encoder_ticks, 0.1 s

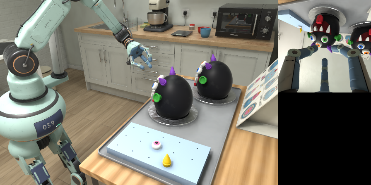R joints -70 36 102 -77 75 69, 366 401 194, 84 -31 -44, 47 83 30, 41, tips 0 -28 146, 24 14 146, -25 14 147. Torso joints 292. Base. Camera 893 -434 561, -51 72 -47, 83 55 -4
1247,2461,3211,1174,2905,2831,41,0,-28,146,24,14,146,-25,14,147,292,0,0,2048

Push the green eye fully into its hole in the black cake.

done
